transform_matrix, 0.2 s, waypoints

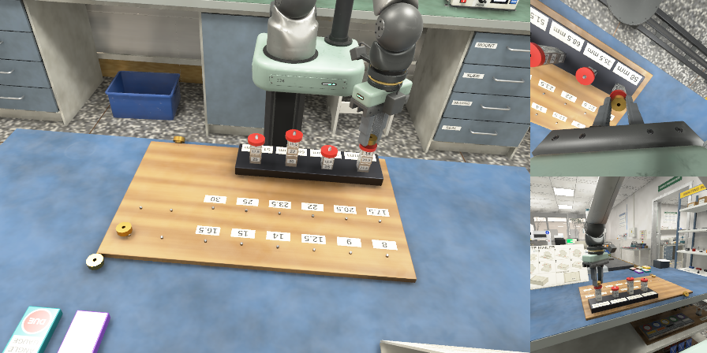R 499 168 121, 0 0 -100, -59 81 0, 25. Base. Camera 1186 -27 579, -76 -2 -65, -6 100 5
matrix: -0.808 -0.589 0.000 0.499 -0.589 0.808 0.003 0.168 -0.002 0.002 -1.000 0.121; gripper: 0.025
base: 0.000 0.000 0.000

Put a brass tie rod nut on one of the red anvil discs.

matrix: -0.988 -0.157 0.001 0.500 -0.157 0.988 0.002 0.168 -0.002 0.002 -1.000 0.120; gripper: 0.000
